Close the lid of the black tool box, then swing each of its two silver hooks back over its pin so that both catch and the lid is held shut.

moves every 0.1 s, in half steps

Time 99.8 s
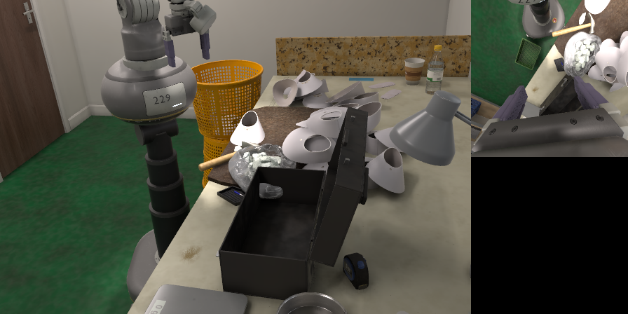C527 R457592576500600500587500549094e427473628

hold
R500506500
R500518500e500518500
R500538500e500536500
R500554500e500552500
R500560500e502556498
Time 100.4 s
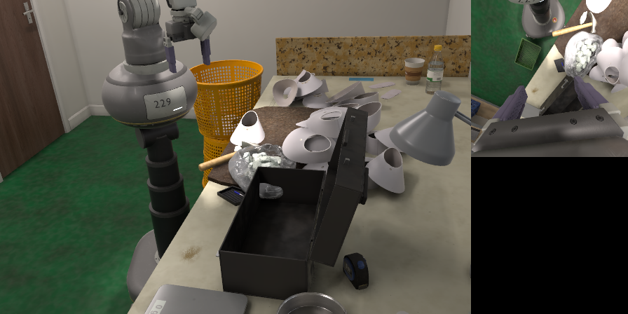C527 R457597576500600500587500549094e428478627

R500556500e502556498
R500546500e496552506
hold
hold
hold
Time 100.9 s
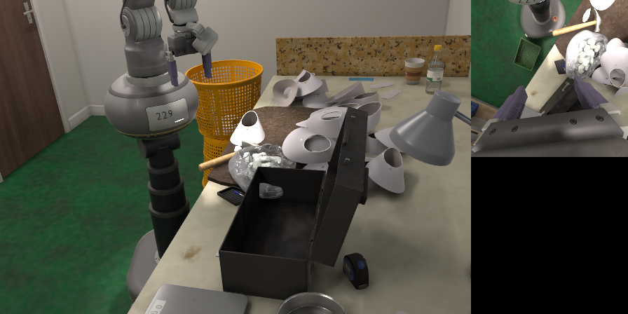C527 R457605576500600500587500549094e427487628

hold
hold
hold
R532500472498510492494
R565498444495522484488
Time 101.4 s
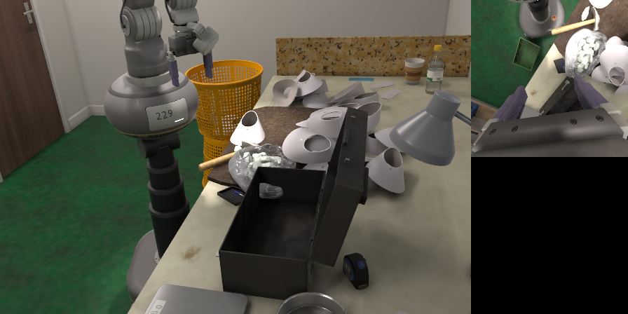C527 R459605574502600499588499547094e428487627

R591496419493530476500
R599496412491532475488
R599494412490532473500
R601494412490532473494
R603492410490532473500
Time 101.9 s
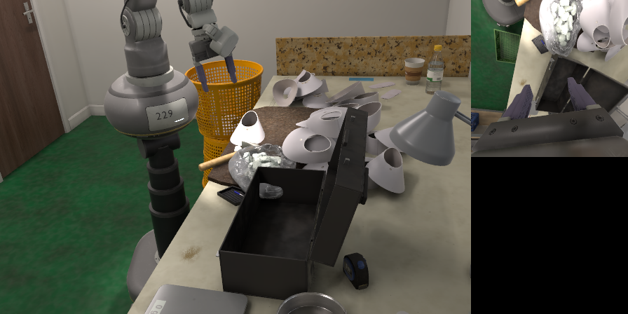C527 R480605555519598491595484526070e435492617

R601492410490532473493
R601492410488532473500
R601492410488532473494
R603494408488532473500
R603494408490532473494
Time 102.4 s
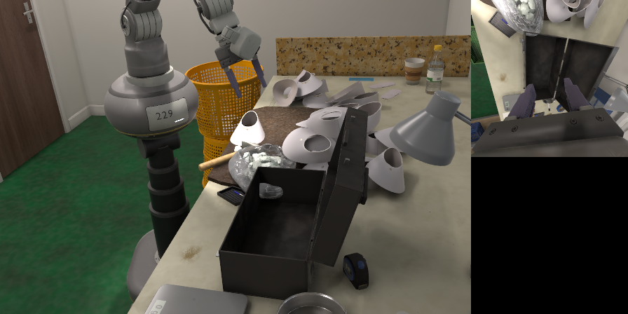C527 R501603536533592479594467505051e444499607

R603494408490532473500
R603496408490532473494
R601498410490534473500
R601502410488534473494
R599506412489534475500
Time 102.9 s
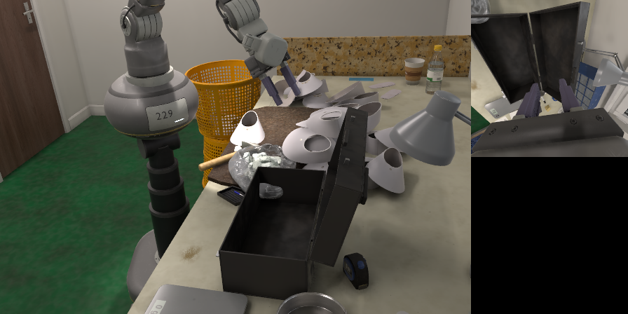C527 R522603517543583464585450485039e455510599

R597510412489530475495
R596522420493522482500
R590536429495512488496
R583550439
R571556450
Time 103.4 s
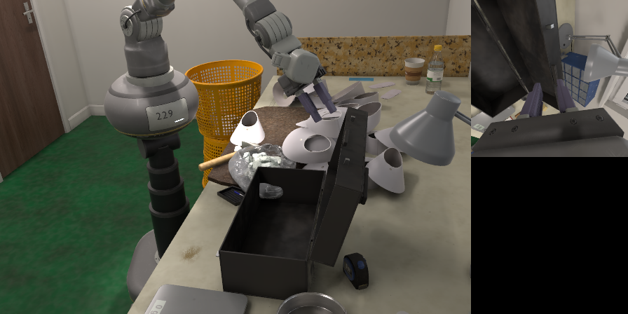C527 R541610501545578456578442477030e469529592

R548540467
hold
R508504496
hold
hold
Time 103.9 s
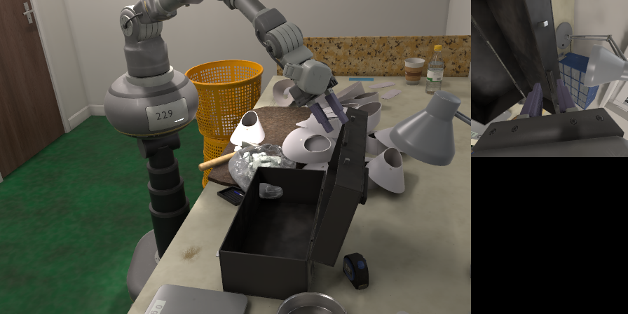C527 R546614498546577456578441478030e473540589

R508510494
R515520487
R519530481500498500500
R519534479
R513530481
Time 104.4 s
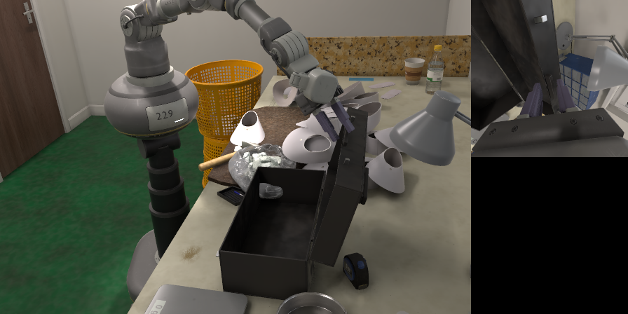C527 R549619495546577456578441478030e474547586

R509524485
R496514494
R478500503
R457490511
R439484518
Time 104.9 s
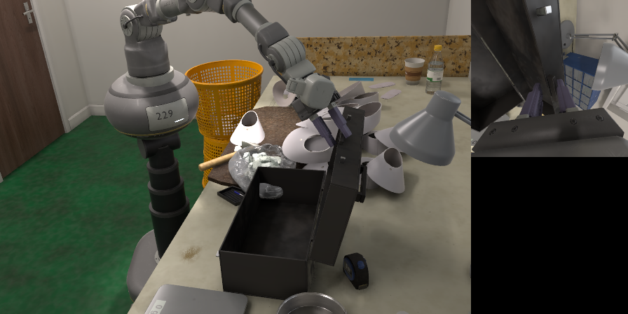C527 R546621494546577456578441478031e473547585

R425484520
R413488523
R407494525
R405500526
R403508528
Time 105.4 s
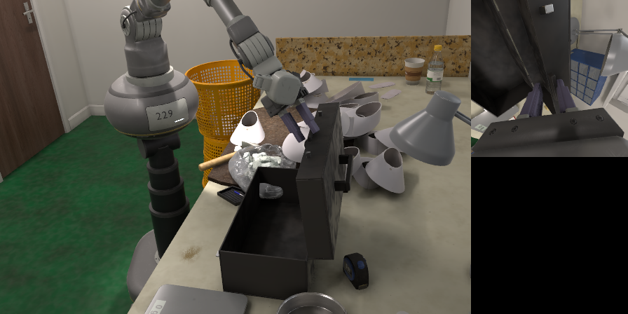C527 R527619499546577456577441478030e461530584

R405516528
R405528526500500496500
R411534525497500490525
R423532522497500482500
R437524518495500476540
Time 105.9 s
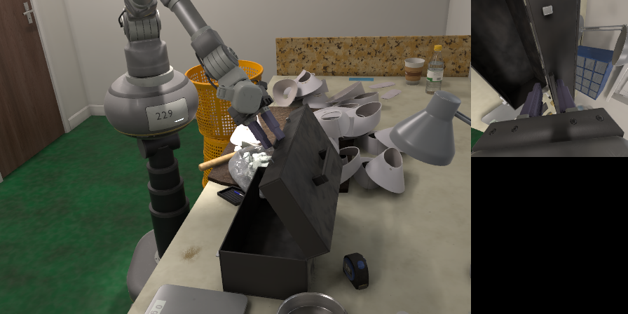C527 R509625505551573454574436479030e437524576

R451522513494500474540
R457526511495500476540
R460538508495498480539
R460550508495498482500
R459566510
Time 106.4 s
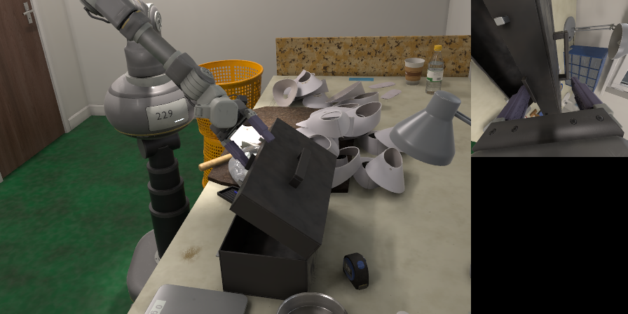C527 R500632507560564452564426482083e408539564

R459576510498500492500
R467582510
R473584510
R480578507
R486568507
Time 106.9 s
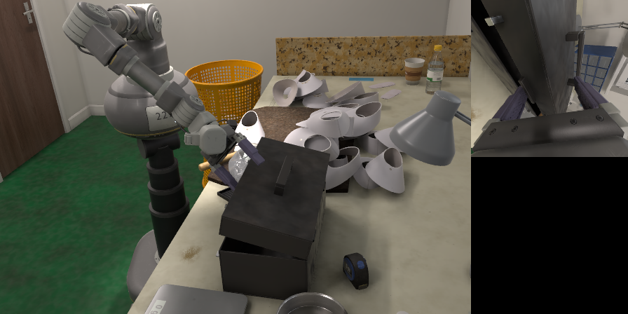C527 R493650509562561451562423483094e396558560

R492552504
R496540504
R498528502
R500520502
R500512502
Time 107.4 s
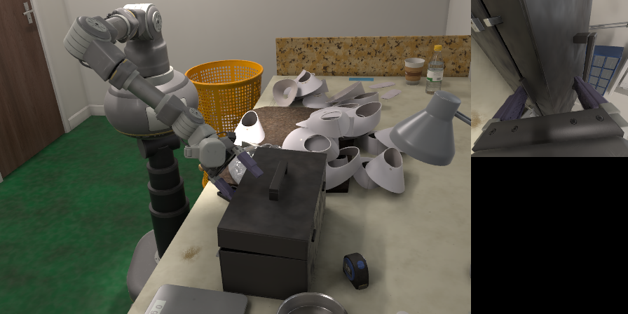C527 R492658509562561451562423483094e395566559

R500508502
R500506502
R500506502
R502506502
R502506502
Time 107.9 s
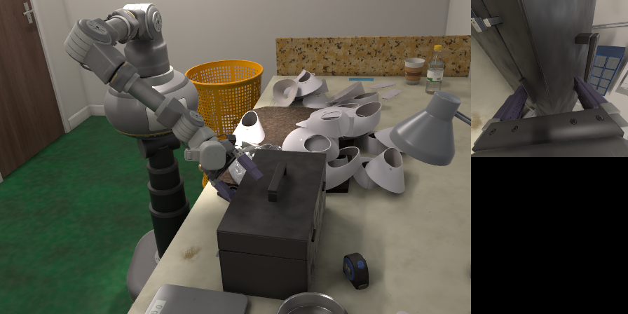C527 R492660509562561451562423483094e395568559

R502506502
R502506502
R502506502
R500506500
hold
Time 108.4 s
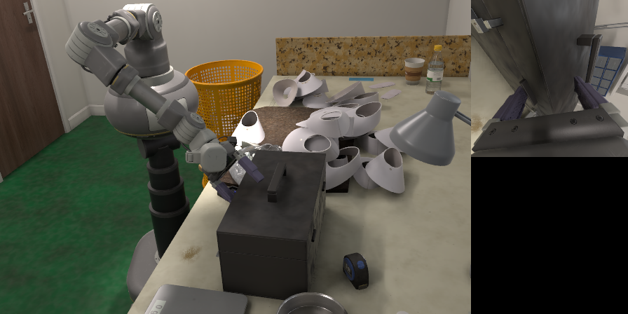C527 R492661509562561451562423483094e395570559

hold
R500500500
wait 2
R468494504
R434490506502500500467
R403494494502502500500
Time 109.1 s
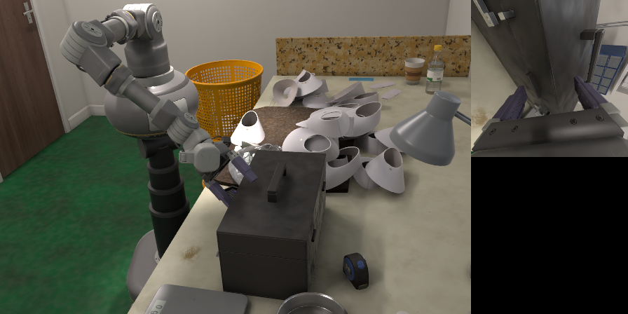C527 R488661510562561451562423483094e391569559

R394508476504504498460
R405534449510512495460
R416558427514518491460
R429574412518522491460
R436582406520524491460
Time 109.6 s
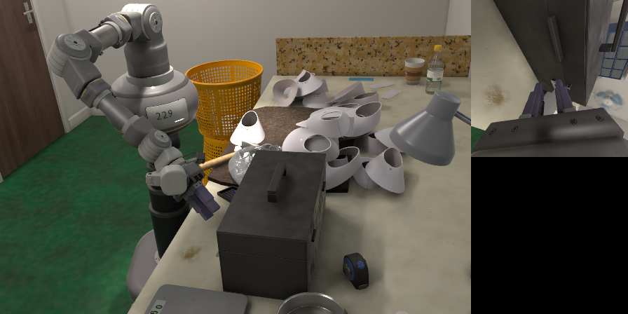C527 R469668499561562450557423472025e378578563

R446580401518522491475
R458578398516520491500
R476568395510514493500
R494556400
R504536430
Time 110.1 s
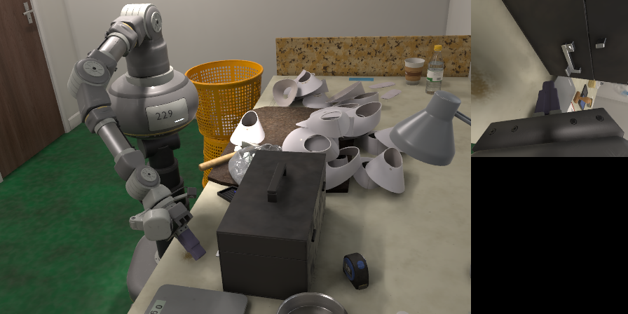C527 R461685476558564450548423458000e388595562

R506516464500504502500
hold
hold
hold
hold
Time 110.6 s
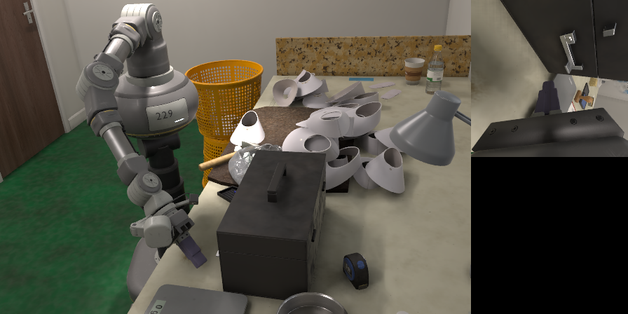C527 R461686473557565449548424457000e394598562

hold
hold
R502498500
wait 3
R522502495
R543504489
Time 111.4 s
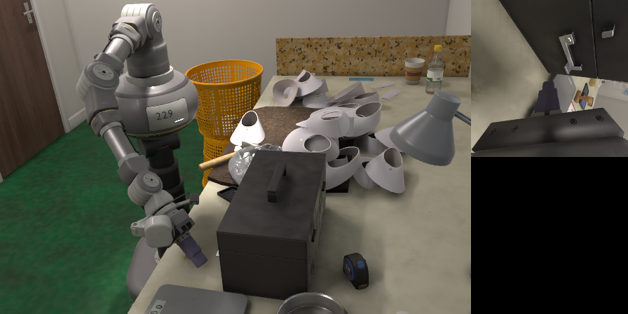C527 R462686473557565449548424457000e394598561

R555498487
R549486485
R527466488
R514448493
R506436502
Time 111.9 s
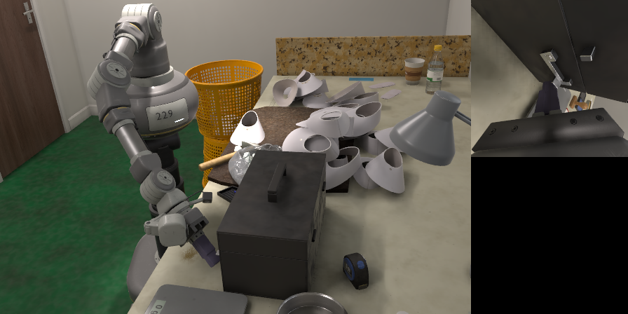C527 R470683470557565449548424457000e402596560

R507432512
R507436522
R510442529
R510450531
R510458531
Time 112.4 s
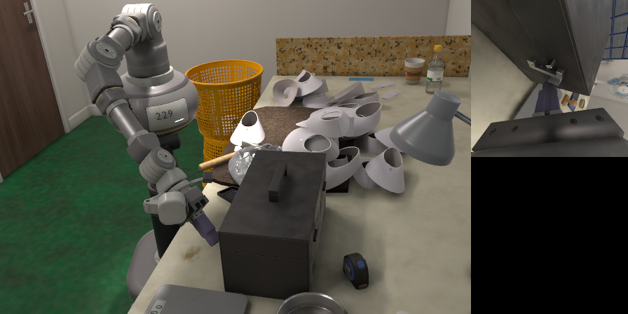C527 R471670474557565449548424457000e398582558

R510466529
R510474527
R507478524
R507484522
R505488516500498498500
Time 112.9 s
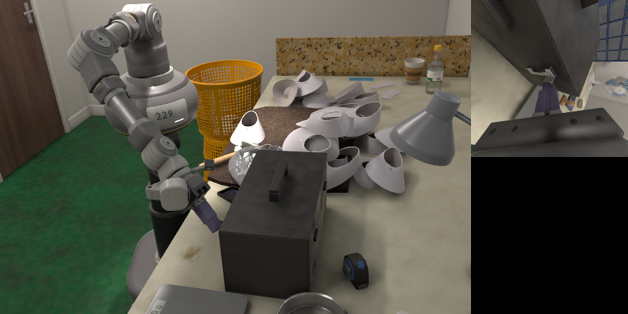C527 R473665478557565449548424457000e395575558

hold
hold
hold
R486496507
R469494514
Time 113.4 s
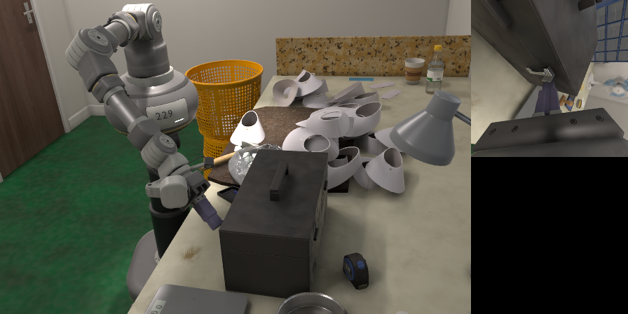C527 R473664479557564449548423457000e394574559

R454496537500496500500
R454504563500494500500
R479516591500490500500
R506526608500486500500
R525534617500484500500
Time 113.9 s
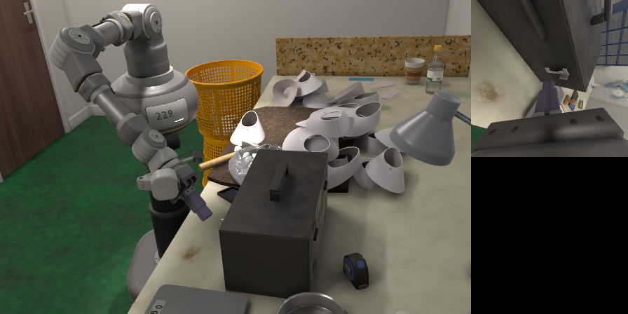C527 R466666493560564452550423460000e381574562

R533536620500482500500
R533536622502482500500
R535536622502482500500
R535538622502482500500
R535538622500482500500
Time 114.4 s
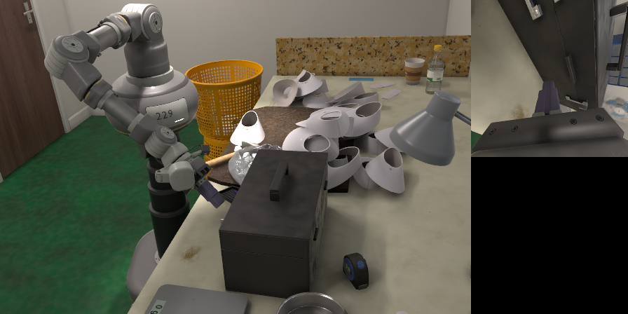C527 R473674519565564460555424466000e376579565

R535536624500484500500
R537534622500486500500
R541534620502488500500e502554506
R541532614502490500500e512554503
R542530608e518558503
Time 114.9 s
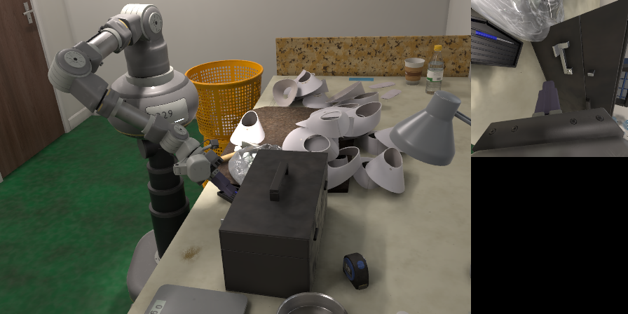C527 R481681544569565466558424472000e376589566

R538526596e524550501
R528518566e520534499
Re512516499
hold
hold
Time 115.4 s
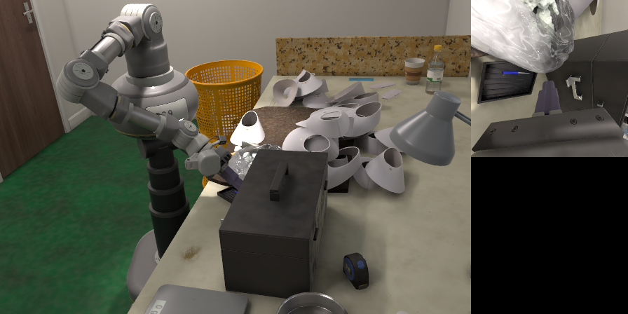C527 R487685557569565467558424472000e379596566

hold
hold
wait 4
R520504495
R539506488
R553504485
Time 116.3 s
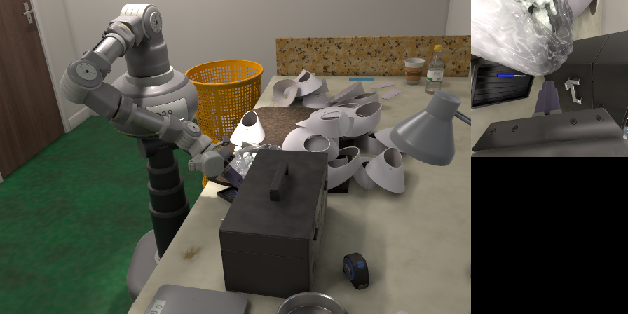C527 R490685556569565467558424472000e382596565

R551494487
R534474496
R518456501
R504444500
R500436494
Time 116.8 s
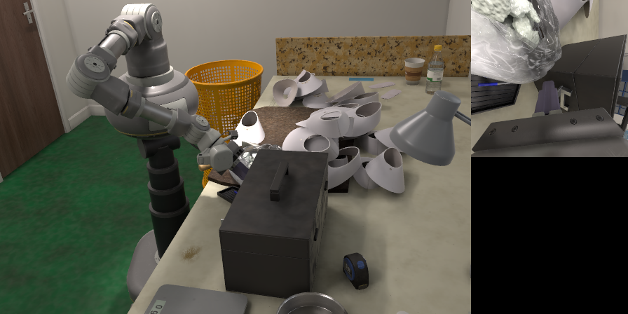C527 R496679555569565468559424472000e389592561

R497436484498500498500
R497438476
R494446472
R494452470
R492460470
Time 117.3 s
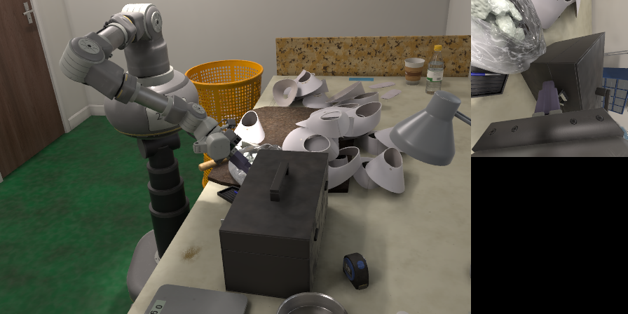C527 R495668550569565468558424472000e387580560

R492466472
R493474474
R493480478
hold
R495494490
